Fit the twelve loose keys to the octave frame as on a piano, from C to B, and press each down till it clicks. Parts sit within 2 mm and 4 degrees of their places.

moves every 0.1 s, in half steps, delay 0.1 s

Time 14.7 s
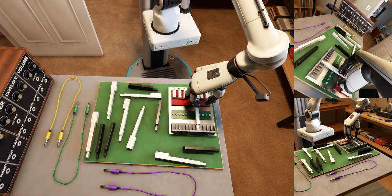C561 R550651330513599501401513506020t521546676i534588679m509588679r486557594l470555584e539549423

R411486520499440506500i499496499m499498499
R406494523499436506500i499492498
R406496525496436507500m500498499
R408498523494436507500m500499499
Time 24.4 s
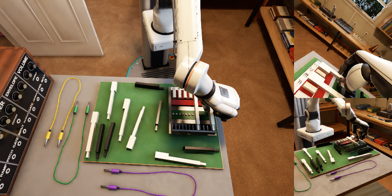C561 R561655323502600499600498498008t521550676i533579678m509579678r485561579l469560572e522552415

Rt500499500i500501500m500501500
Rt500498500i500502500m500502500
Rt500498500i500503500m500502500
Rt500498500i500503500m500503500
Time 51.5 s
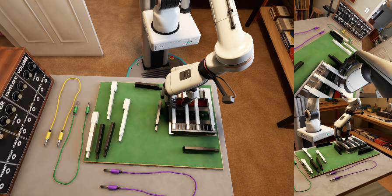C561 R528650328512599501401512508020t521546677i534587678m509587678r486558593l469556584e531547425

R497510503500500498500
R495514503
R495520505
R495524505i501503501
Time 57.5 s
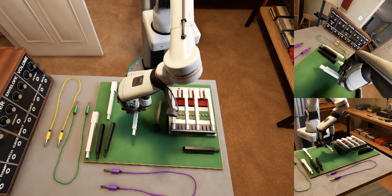C561 R487645320498600501401497511007t521551677i534579679m509580678r486560580l469559572e520549419

R600500514502500500500
R601500516
R601502516
R602500514
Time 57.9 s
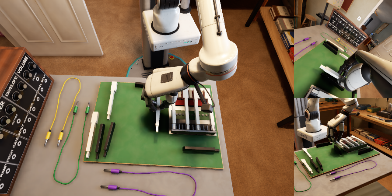C561 R509645323496600501401496511007t521551677i534579679m509580678r486560580l469559572e528549421

R600500514
R600500514
R600504514502498499500
R596508513
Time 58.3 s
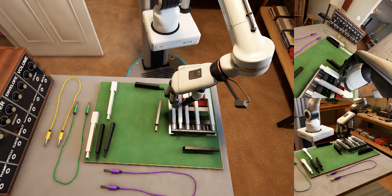C561 R530645326496600502401496511007t521551677i534579679m509580678r486560580l469559572e535550421

R566518510
R532520506
R509516504
hold
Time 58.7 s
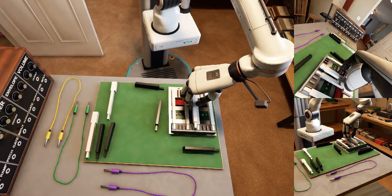C561 R542649327496600502401495510007t521551677i534579679m509580678r486560580l469559572e541553419

hold
hold
R498500500502498499500
R498502500503498497500
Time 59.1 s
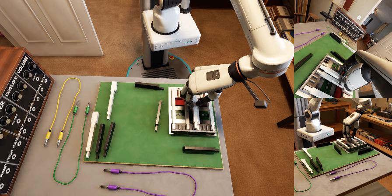C561 R543649328497600503401496510007t521551677i534579679m509580678r486560580l469559572e541553419

R498504501502500499500
R498504501
R498506501
R498506501
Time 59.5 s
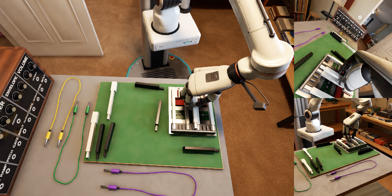C561 R543650327497600504401497510007t521551677i534579679m509580678r486560580l469559572e541553418

R500504502
Rt504516495m500492496r499501500
hold
hold
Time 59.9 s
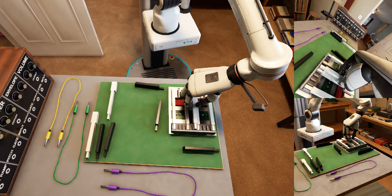C561 R543651328497600504401497510007t521551677i534579679m509580678r486561580l469559572e541553418

Rt502508498i499496499m499496498
Rt499500500i499500500m499500500r501500500
Rt500499500i500501500m500501500
Rt500499500i500501500m500502500
Rt500499500i500502500m500502500
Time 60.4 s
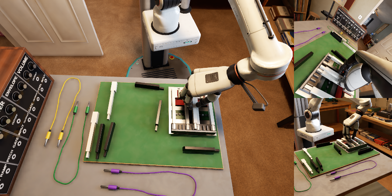C561 R543651327497600504401497510010t521549677i534580679m509581678r486561580l469559572e541553418

Rt500498500i500503500m500503500r499500500
Rt500495500i500507500m500504500r500497504l500498505
Rt501497500i500505500r500496505l500498504
Rt501499500r500498508l501497508
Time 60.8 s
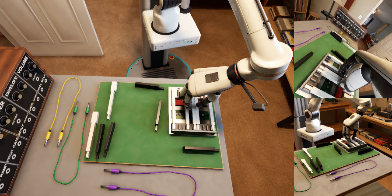C561 R543651328497600504401497510016t521547677i534584679m509585678r486560581l469559573e541553418

Ri500500499r499499505l501499504
R498496501r500500504
R498488501t500501500r500500503l500500502
R500482502499500498500r500500503l500500502
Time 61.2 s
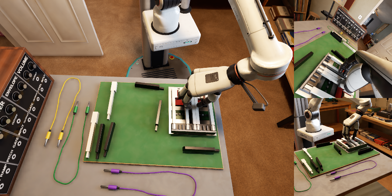C561 R543651328497600504401497510020t521545677i534586678m509587678r486557588l469556580e541553418

R503478503498500493500r500500503l500500502
R510482502497500485500r500500503l501500502
R518490502494498474500r500500503l501500502
R516498502493498476500l501500502
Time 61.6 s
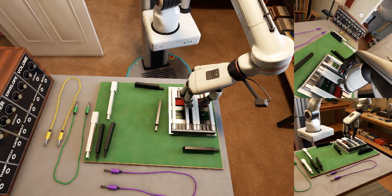C561 R544647327503600503400503510019t522546677i534586678m509587678r486557592l469556582e540551420

R508496502l500499502
hold
R500498502500500498500
hold
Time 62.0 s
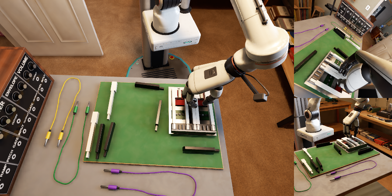C561 R547647327513599500401513509019t521546677i534586678m509587678r486557594l470555585e537549423

hold
R498512501
R498524501
R493526502
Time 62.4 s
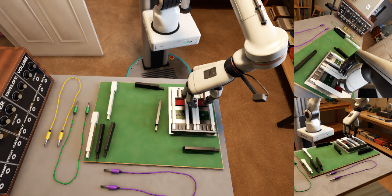C561 R547648327514599501401514509019t521546677i534586678m509587678r486557594l469555585e537549423

R486518505
R485520505i500502501
R486524505i500505502
R491522504i501509503m501504502
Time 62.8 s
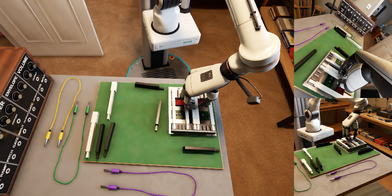C561 R545652327514599500401514508014t521546677i533580676m508583676r486557594l469555585e537549422

Ri501512504m501506503
Ri502515505m501508504
Ri502517505m501509503
R497516505i503518505m501510504
R492498506i503520506m501510505
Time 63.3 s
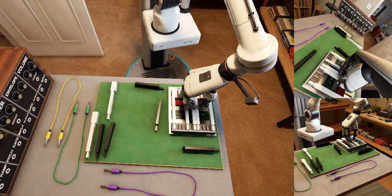C561 R545652327514599500401514508012t521546677i532578675m509582676r486557594l469555585e537549422

R482480508502502500500i503521506m501510505
R448478512501500502500i503518504m500508503
R416484515501498504500i501502500m500498499
R401492517499498504500i499490498m499495498
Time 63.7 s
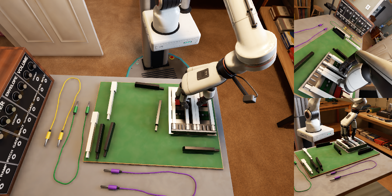C561 R540649328513599501401513509028t521546677i535598681m510593681r486557594l469555585e535548424

R399496517499498506500i498488498m500494498
R399496519501498506500i499493498
R399496517501498506500
R399498519500498508500i500499499
